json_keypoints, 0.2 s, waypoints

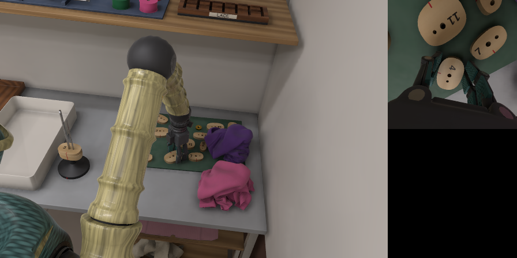R 760 -277 27, 0 0 -100, -74 -68 0, 54. Base. Camera -204 -416 1058, 74 6 -67, 15 -99 8
{"arm": {"points": [760.0, -277.1, 146.9, 786.9, -252.3, 26.8, 732.8, -302.2, 26.9]}, "base": [0.0, 0.0, 0.000]}

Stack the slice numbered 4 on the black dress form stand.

{"arm": {"points": [759.8, -276.4, 156.5, 783.9, -254.4, 36.5, 735.8, -298.7, 36.5]}}
